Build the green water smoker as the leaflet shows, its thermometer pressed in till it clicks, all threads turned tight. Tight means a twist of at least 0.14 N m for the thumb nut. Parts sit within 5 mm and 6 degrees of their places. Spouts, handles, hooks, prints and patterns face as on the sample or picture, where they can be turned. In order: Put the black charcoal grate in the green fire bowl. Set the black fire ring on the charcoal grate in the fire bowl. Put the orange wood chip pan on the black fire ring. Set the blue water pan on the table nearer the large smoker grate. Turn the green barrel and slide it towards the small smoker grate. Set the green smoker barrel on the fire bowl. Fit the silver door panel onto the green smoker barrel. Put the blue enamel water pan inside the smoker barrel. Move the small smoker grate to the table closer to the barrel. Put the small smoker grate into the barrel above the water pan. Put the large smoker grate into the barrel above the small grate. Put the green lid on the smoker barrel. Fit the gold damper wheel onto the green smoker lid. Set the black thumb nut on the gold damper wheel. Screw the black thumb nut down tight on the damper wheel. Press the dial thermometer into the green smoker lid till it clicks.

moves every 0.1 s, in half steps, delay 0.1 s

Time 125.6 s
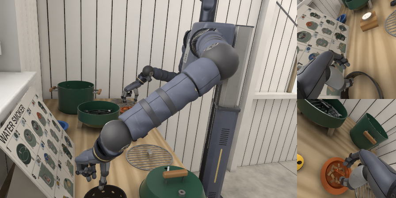C517 R480608575500600500403500474035t515522624i523572626m507572625r490540566l479539560e565575632 L471608387500600501571501430033t515477624i524429625m506430625r490460566l479461560e546515390

L500548500t500495500i500505500m500505500
L500546500t500496500i500505500m500505500e475520508
L499538502t500495500i500505500m500505500e478518508
L497526500t500496500i500505500m500505500e489518507
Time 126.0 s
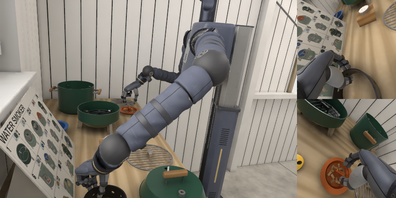C517 R480608575500600500403500474035t515522624i523572626m507572625r490540566l479539560e565575632 L472618386500600500570500429019t515471624i524436625m506437625r490460566l479461560e542520392

L500514500t500495500i500505500m500505500
Lt500495500i500505500m500505500
Lt500495500i500505500m500505500
Lt500495500i500505500m500505500
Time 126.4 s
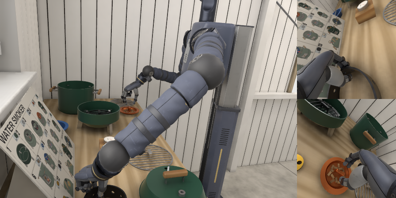C517 R480608575500600500403500474035t515522624i523572626m507572625r490540566l479539560e565575632 L471621386500600500571500429006t515464625i524443626m506444625r490460565l479461559e540522392

Lt500495500i500506500m500503500
Lt500495500m500500499
Lt501490496i498505497m500505497
Lt503475488i496511494m499513493r500500498l500500498
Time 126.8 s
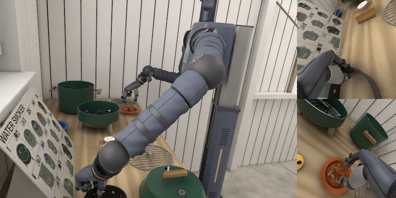C517 R480609575500600500403500474035t515522624i523572626m507572625r490540566l479539560e565575632 L471621386500600500571500429000t515461625i524448626m506446626r490460566l479461559e540522392

Lt505463478i495518490m498519489r500500497
L500500500t506463477i496519490r500500497l501500497
Lt506464478i496519490m498518489r500500497
Lr500500497l501499497
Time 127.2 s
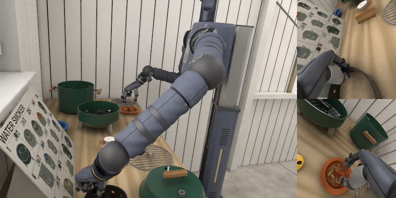C517 R480609575500600500403500474035t515522624i523572626m507572625r490540566l479539560e565575632 L471621386500600500570500429000t515458624i523448625m507448624r490460563l479461557e540523392

Lr500500497
Lr500500497l500500498
L502492501r500499497l500500498
L500468503500498500500
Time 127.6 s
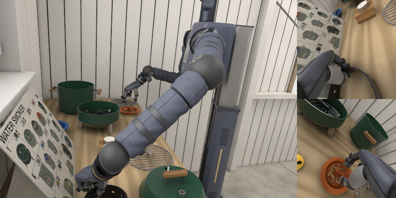C517 R480608575500600500403500474035t515522624i523572626m507572625r490540566l479539560e565575632 L471621386500600500571500429000t515458623i523448625m507448624r491460559l479460554e540523392

L496444515
L488428540500496500500r499499499l500499499
L481426564500494500500
L474434585500494500500
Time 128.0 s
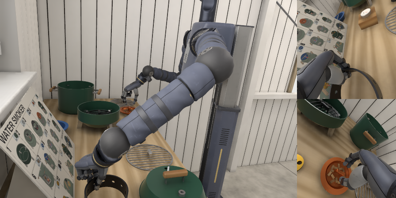C517 R480608575500600500403500474035t515522624i523572626m507572625r490540566l479539560e565575632 L470611390500600500572500430000t515458624i523449625m507448624r490459557l479460552e545516390

L471448595498494499500r500499499l500499499
L468458598500492500500
L470464600501492498500
L470468602501492498500
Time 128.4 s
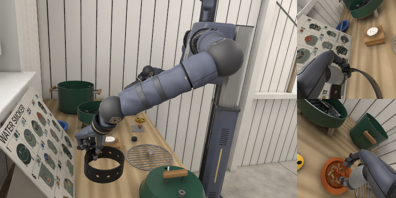C517 R480608575500600500403500474035t515522624i523572626m507572625r490540566l479539560e565575632 L464599410500600500575500434000t515458624i523449625m507448624r490458556l478458551e549512390

L469470604500492500500
L470474605500494500500
L470476605500494500500
L470478605500492500500
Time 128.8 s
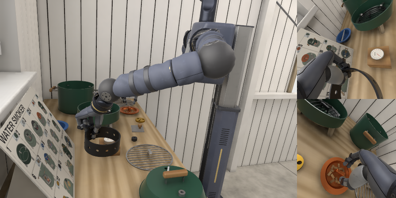C517 R480608575500600500403500474035t515522624i523572626m507572625r490540566l479539560e565575632 L457593432500600500578500438000t515458624i523449625m507448624r490458556l478458551e543514391

L470480605500492500500
L470480605500492500500
L470482605500492500500
L470484605500492500500
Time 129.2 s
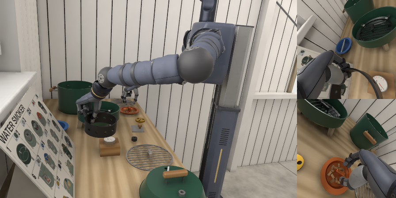C517 R480608575500600500403500474035t515522624i523572626m507572625r490540566l479539560e565575632 L449588458500600500582500443000t515458624i523448625m507448624r490458556l478458551e527521396

L472486606500490500500e425522544
L472488606500490500500e421518552
L474490608498492499500
L474494608500492497500
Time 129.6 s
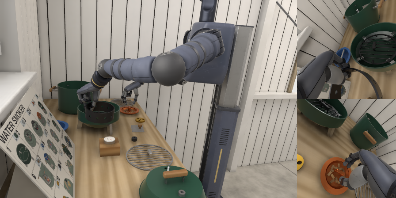C517 R480609575500600500403500474035t515522624i523572626m507572625r490540566l479539560e565575632 L443586479499600500585501447000t515458624i523449625m507448624r490458556l478458551e515525404

L474498608500490500500
L475508606500490500500
L479518602500490500500
L482532588500490500500e456528578
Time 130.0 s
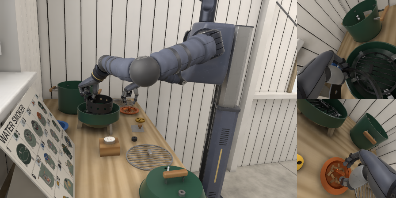C517 R480608575500600500403500474035t515522624i523572626m507572625r490540566l479539560e565575632 L437586502500600500588500453000t515458624i523448625m507448624r490458556l478458551e499531420

L486540571500492500500i496518491r500499500e468524567
L490540546
L494530526500498500500
L498514509
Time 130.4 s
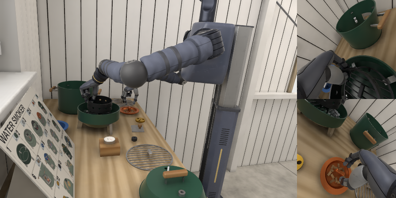C517 R480609576500600500403500474035t515522624i523572626m507572625r490540566l479539560e565575632 L434594518501600500591499458000t515458624i522448625m507448624r490457556l478458551e491537435

hold
hold
hold
L497512497
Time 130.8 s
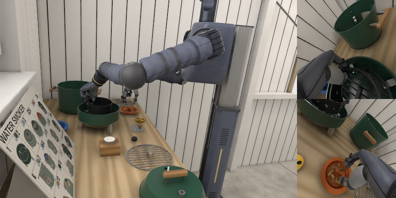C517 R480608575500600500403500474035t515522624i523572626m507572625r490540566l479539560e565575632 L433596519500600500591500459000t515458624i522448625m507448624r490457556l478458551e491538436

L497522495500500500500
L498524496500500503500
L500518497502500504500
L501512498503500505500
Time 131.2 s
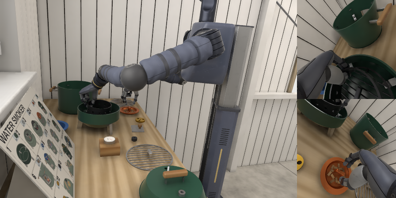C517 R480609575500600500403500474035t515522624i523572626m507572625r490540566l479539560e565575632 L433600518499600500591501459000t515459624i522448625m507448624r490457556l478458551e492540437

L503508500502500507500
L503508500502500507500
L501508498505500507500
L501508498505500507500
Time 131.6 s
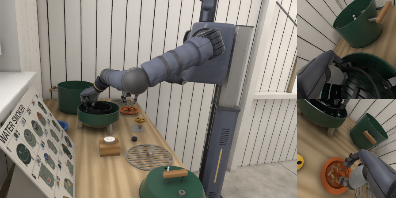C517 R480608575500600500403500474035t515522624i523572626m507572625r490540566l479539560e565575632 L433602518495600502591506459000t515458623i522448625m507448624r490457556l478458551e494542435

L503508500502500507500
L502506501502500507500
L502506501503500505500
L500504500502500504500
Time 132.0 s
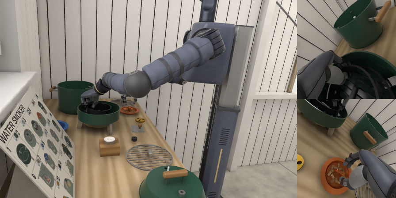C517 R480608575500600500403500474035t515522624i523572626m507572625r490540566l479539560e565575632 L433604518490599505590511459000t515458623i522448625m507448624r490457556l478458551e496545434

L500500500
hold
hold
hold
Lt504465479i497520490m498518489
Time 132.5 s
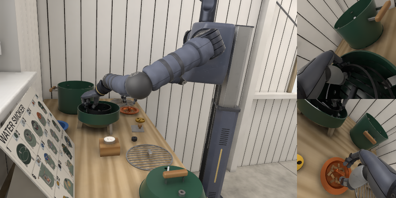C517 R480609575500600500403500474035t515522624i523572626m507572625r490540566l479539560e565575632 L433605518488599505590513459000t515458623i522448625m507448624r490457556l478458551e496546434

L500500500
L500502500
Li496519491m499516491
hold
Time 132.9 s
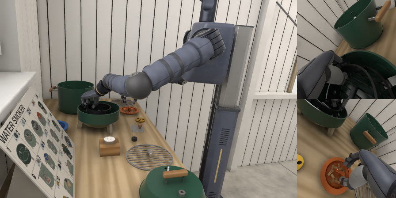C517 R480608575500600500403500474035t515522624i523572626m507572625r490540566l479539560e565575632 L433605518488599506590513459000t515458623i523448625m505448624r490457556l478458551e496546434

hold
Li495517491m498519489
R500510500500502500500t500505500i500494500m500495500 Lt501481491i497509496m498510495
R499528502 Lt499500500i499500500m501500500
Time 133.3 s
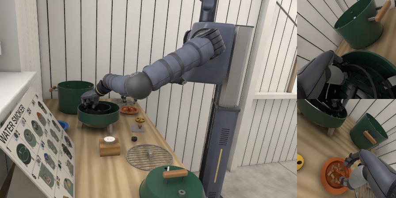C517 R480609575500600500403500474034t515522624i523571626m507572625r490540566l479539560e565575632 L433605518488599505590513459000t515458623i525448625m506448625r490457556l478458551e496546434

R497538500500502500500t500505500i500494500m500495500 Lt500501500i500498500m501498500
R499536502t500504500i500494500m500495500 L501500498t500502500i500497500m501497500
R500526500t500504500i500494500m500495500 L501498498502500501500t500503500i500497500m500497500
R500512500t500504500i500493500m500495500 L501494498t500507501i500494500m500494500r500501502l500501501
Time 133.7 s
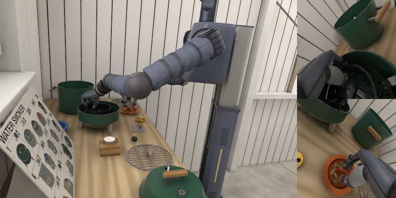C517 R480616576500600500403500475020t515529624i524563626m507565625r490540566l479539560e567576631 L433605518488599506590514459000t516460623i524444626m507445625r490457556l478458551e496546434

Rt500504500i500493500m500495500 L503480500t500507501r500500504l501503503
Rt500504500i500499499m500495500 L501458498m499497500r500501504l501502505
Rt500504500i500501499m500494500 L498436496500496500500t500502500e488466490
Rt500499500m500494500 L494416492500490500500r500503504l500500502e485458490
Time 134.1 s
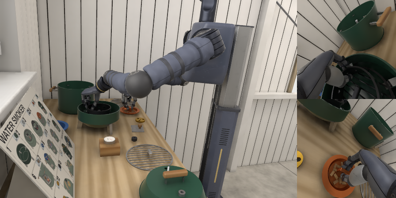C517 R480617576500600500403500475011t515533625i524558626m507558626r490540566l479539560e567577630 L433598518487599506590514460013t515467624i524439626m507439625r490458560l479461555e496544432

Rt500504499i500496500m500498499l500500499 L478422474498480496500i499500500r500502504l500500502e486460491
Rt501512496i499493498m499496496r500500497l500500498 L455448448499468492500r500501504
Rt501519493i498490497m499494495l501500497 L440478428499462492500l500500502
Rt501519493m499492496r500500497 L436504421499460492500r500500502l500500502
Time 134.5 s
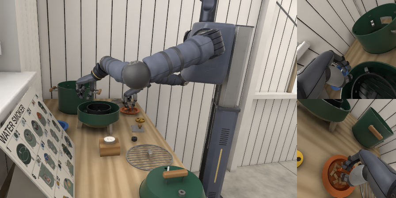C517 R480617576500600500403500475008t515534624i524556625m506557625r490540565l478539559e567577630 L426585510490599504597511477013t515467624i523439626m506439625r490460565l479461557e494536430

Rr500500497l501501497 L436520421501462493500
Rt502517494r500500497 L440534422499464494500e498502506
Ri499491496r500500497l500500498 L441544423498466493500
Rr500500497l500500498 L444548426498468493500
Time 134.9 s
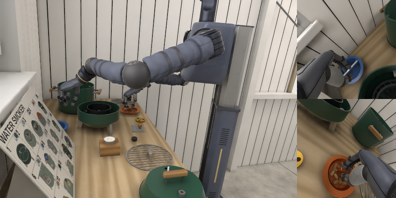C517 R480617576500600500403500475007t515535624i524556625m506557625r490540561l479540555e567576630 L412591490496600501600504508013t515467624i523439626m506439625r490460566l478461559e493536432

L449552432499468494500
Rr500501497l500501498 L456550440498470496500
L467542452498476496500
L475530467500480497500
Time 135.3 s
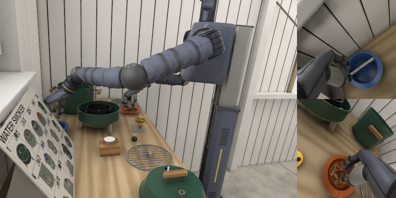C517 R480617576500600500403500475007t515535624i524556625m506557625r490541558l478540553e567576630 L403601478500600500596500527013t515467624i523439626m506439625r490460566l478461559e492539436

Rr500501499l500501499 L485518480500486500500
L495508491
hold
Rr499501499l500501499
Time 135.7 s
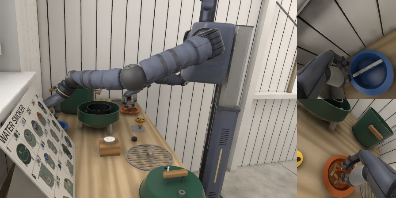C517 R480617576500600500403500475007t515535624i524556625m506557625r490542557l478541552e567576630 L400604474500600500594499535013t515467624i523439626m506439625r490460566l478461559e491540439

hold
R500486500
R498462499
R495436491
R486416476
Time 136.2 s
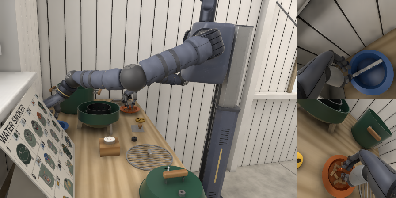C517 R480613575500600500403500475007t515535624i524556625m506557625r490542556l478542551e566576631 L400604474500600500594500535013t515467624i523439626m506439625r490460566l478461559e491540439

R476412457
R466420441500502500500
R460432429
R455444419 L500500500
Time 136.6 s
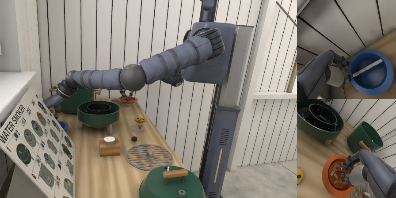C517 R475596567500600500403500476007t515535624i524556625m506557625r490542556l478542551e552579624 L400604474500600500594500535013t515467624i523439626m506439625r490460566l478461559e491540439

R452456414
R450464412
R450472410e419488425
R450478407499502502500e415470446
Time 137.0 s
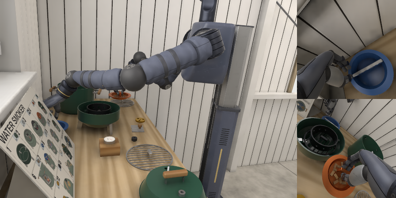C517 R465585549500600500403500476007t515535624i524556625m506557625r490542556l478542551e532580607 L400604474500600500594500535013t515467624i523439626m506439625r490460566l478461559e491540439

R450486407e411452463
R448494408e417446465
R450502412e439458452
R457510420499502502500e461476440
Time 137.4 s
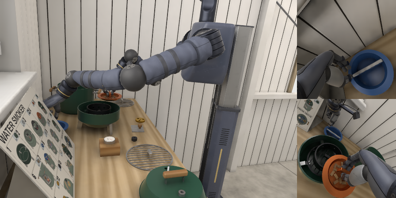C517 R454582528499600500403500477007t515535624i524556625m506557625r490542556l478542551e514571596 L400604474500600500594500535013t515467624i523439626m506439625r490460566l478461559e491540439

R467514434
R477516453
R486514476
R495508491
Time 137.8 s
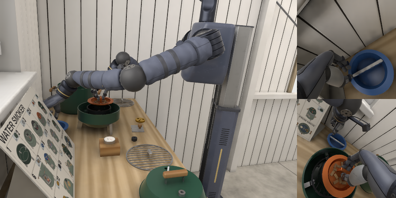C517 R446585513499600500402499478007t515535624i524556625m506557625r490542556l478542551e508567584 L400604474500600500594500535013t515467624i523439626m506439625r490460566l478461559e491541439

hold
hold
hold
R500514503
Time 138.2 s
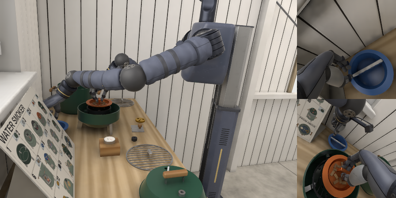C517 R446586512499600500402499478007t515535624i524556625m506557625r490542556l478542551e508567583 L400604474500600500594500535013t515467624i523439626m506439625r490460566l478461559e491541439

R500528503
R500530503
R502524501
R502514501t503517494i497490497r500501500
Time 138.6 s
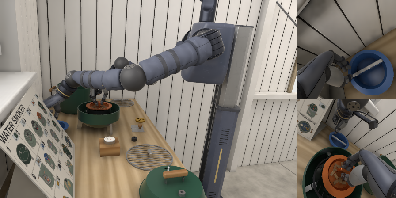C517 R445591512499600500402499478007t515535624i524556625m506557625r490542556l478542551e509569584 L400604474500600500594500535013t515467624i523439626m506439625r490460566l478461559e491541439

R500504500
hold
hold
Rt501509497i499495498m500496498 L494504516t500509500i500492500m500491500
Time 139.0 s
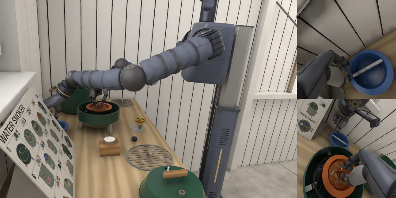C517 R446592512499600500402499478007t515535624i523556625m506557625r490543556l478542551e510569584 L400604474500600500594500535013t515467624i523439626m506439625r490460566l478461559e491540439

R500500500t499500500i501500500m500501500 L490506534t500511500i500489500m500489500e485496531
Rt500499500i500502500m500502500 L489510545
R502496501t500498500i500503500m500503500 L487512547
R500474500500498500500t500497500i499504500m500504500 L488514540
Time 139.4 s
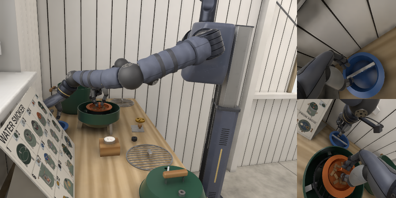C517 R446592512499600500402499478012t515532624i523558626m506559625r490543556l478542551e510569584 L398607482501600500594499535034t515478624i523428626m506429625r490460566l478461559e488541447

R498450506500492500500t500492500i500509500m500508500r500499502l500499501 L491510526
R494436529500472500500t500485500i500517500m500515500r500500504l501497503 L497504513
R490436559500452500500t500479500i501522500m500521500r500499504l501498506
R484452585500442500500t500475500i500525500m500525500r500497504l501498505
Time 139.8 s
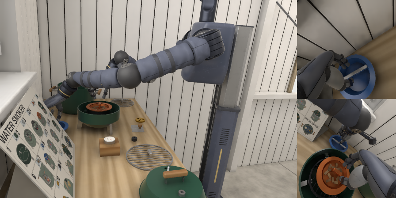C517 R445582516499600500407499464036t515521624i523572626m506572625r490542559l478540553e507566587 L397608486500600500594500535035t515478624i523428626m506429625r490460566l478461559e487541452

R480474600501438498500t500474500i500525500m500526500r500498504l500500502
R479492604500436497500t500479498i500518499m500522500r500498503l500500502
R480500603498436499500t500488498i500512498r500500502
R480508600500436500500r500500502
